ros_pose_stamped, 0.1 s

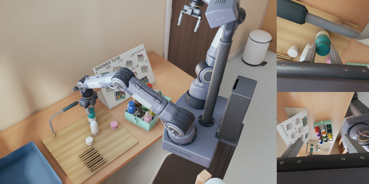R 279 -443 470, 8 38 -92, -98 21 0, 110. L 630 178 128, -1 0 -100, -12 -99 0, 33. Base. Camera -168 1067 1412, 33 -63 -70, -89 -46 0
right_pose: {position: {x: 0.2793, y: -0.4429, z: 0.4703}, orientation: {x: -0.617, y: 0.762, z: 0.124, w: 0.152}}
right_gripper: {position: 0.1100}
left_pose: {position: {x: 0.6301, y: 0.1781, z: 0.1276}, orientation: {x: 0.998, y: -0.062, z: -0.004, w: 0.001}}
left_gripper: {position: 0.0332}
base: {forward: 0.0000, left: 0.0000, turn_left: 0.000}

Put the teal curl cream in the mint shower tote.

left_pose: {position: {x: 0.6288, y: 0.1761, z: 0.1691}, orientation: {x: 0.998, y: -0.062, z: -0.003, w: 0.000}}
left_gripper: {position: 0.0218}
